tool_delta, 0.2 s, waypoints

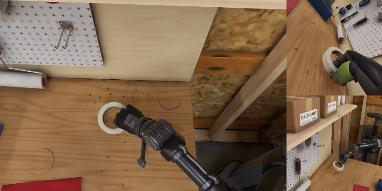R -51 736 282, -1 96 28, -86 -15 49, 11, tips 16 38 112, 25 64 113, 6 65 114, -12 47 56, -26 45 51. Camera 806, 1 88 48, 100 -2 0

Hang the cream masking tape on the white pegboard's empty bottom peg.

R495523474489483499489t505529485i499486496m500484493r500500500l500500500
